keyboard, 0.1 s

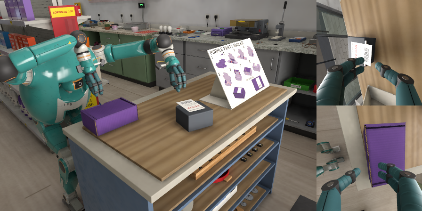R -300 368 1012, 18 98 -7, 59 -17 -79, 40, tips 0 -29 146, 12 28 147, -12 28 147. L 79 371 1030, 27 79 -56, -33 62 71, 24, tips 0 22 145, 12 -19 146, -12 -19 146. Base. Camera 513, -2 41 91, 100 5 0

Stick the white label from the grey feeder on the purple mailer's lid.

R> x1 L> f13 s3 k2 l1 x5 thumb 0 9 4 index 0 -9 3 middle 0 -8 3
